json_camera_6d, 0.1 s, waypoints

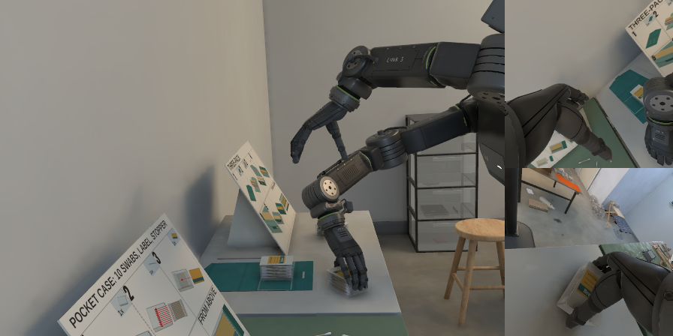R 224 249 1253, 4 97 26, 46 21 -86, 81, tips 13 -10 103, 18 90 104, 4 89 105, -10 88 101, -24 86 87. L 142 -24 1135, 7 98 20, 99 -4 -16, 81, tips 13 10 103, 18 -89 104, 3 -90 105, -11 -90 102, -24 -88 86. Base. Camera 532, -7 -98 -19
{"right": {"position": [0.224, 0.249, 1.253], "rotation": [0.886, -0.151, 0.439, 0.462, 0.210, -0.862], "gripper": 0.081, "thumb": [0.013, -0.010, 0.103], "index": [0.018, 0.090, 0.104], "middle": [0.004, 0.089, 0.105], "ring": [-0.010, 0.088, 0.101], "little": [-0.024, 0.086, 0.087]}, "left": {"position": [0.142, -0.024, 1.135], "rotation": [0.145, -0.204, 0.968, 0.987, -0.041, -0.156], "gripper": 0.081, "thumb": [0.013, 0.010, 0.103], "index": [0.018, -0.089, 0.104], "middle": [0.003, -0.090, 0.105], "ring": [-0.011, -0.090, 0.102], "little": [-0.024, -0.088, 0.086]}, "base": [0.000, 0.000, 0.000]}

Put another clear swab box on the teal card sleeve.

{"right": {"position": [0.224, 0.249, 1.254], "rotation": [0.886, -0.152, 0.438, 0.462, 0.216, -0.860], "gripper": 0.072, "thumb": [0.013, -0.005, 0.104], "index": [0.018, 0.081, 0.105], "middle": [0.004, 0.078, 0.105], "ring": [-0.010, 0.081, 0.102], "little": [-0.024, 0.082, 0.089]}, "left": {"position": [0.141, -0.025, 1.135], "rotation": [0.145, -0.203, 0.969, 0.987, -0.040, -0.156], "gripper": 0.081, "thumb": [0.013, 0.010, 0.103], "index": [0.018, -0.089, 0.104], "middle": [0.003, -0.090, 0.105], "ring": [-0.011, -0.090, 0.102], "little": [-0.024, -0.088, 0.086]}, "base": [0.000, 0.000, 0.000]}
